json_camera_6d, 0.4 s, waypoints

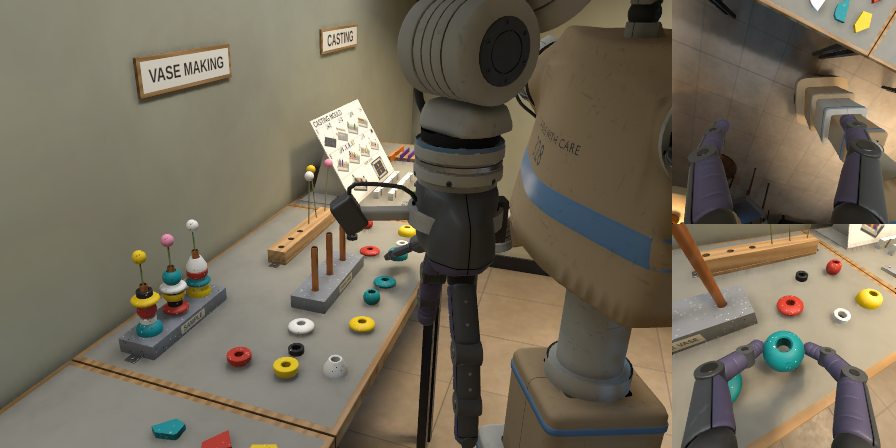R 152 70 1400, -51 30 80, 77 -24 59, 44, tips 0 -31 146, 0 30 146. L 85 106 452, 1 93 38, -3 -38 93, 126, tips 0 75 146, 0 -74 147. Base. Camera 640, -1 -93 -38
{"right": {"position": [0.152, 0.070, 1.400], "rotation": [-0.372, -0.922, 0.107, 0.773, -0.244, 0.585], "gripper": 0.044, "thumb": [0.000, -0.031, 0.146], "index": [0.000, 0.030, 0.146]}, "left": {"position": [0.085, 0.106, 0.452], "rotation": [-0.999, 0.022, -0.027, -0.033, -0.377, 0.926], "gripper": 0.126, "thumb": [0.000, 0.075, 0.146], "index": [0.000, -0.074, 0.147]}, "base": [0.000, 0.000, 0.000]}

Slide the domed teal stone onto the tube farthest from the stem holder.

{"right": {"position": [0.059, 0.011, 1.297], "rotation": [-0.514, -0.856, -0.052, 0.471, -0.332, 0.817], "gripper": 0.030, "thumb": [0.000, -0.024, 0.144], "index": [0.000, 0.020, 0.144]}, "left": {"position": [0.085, 0.107, 0.452], "rotation": [-0.999, 0.023, -0.027, -0.033, -0.376, 0.926], "gripper": 0.126, "thumb": [0.000, 0.075, 0.146], "index": [0.000, -0.074, 0.147]}, "base": [0.000, 0.000, 0.000]}
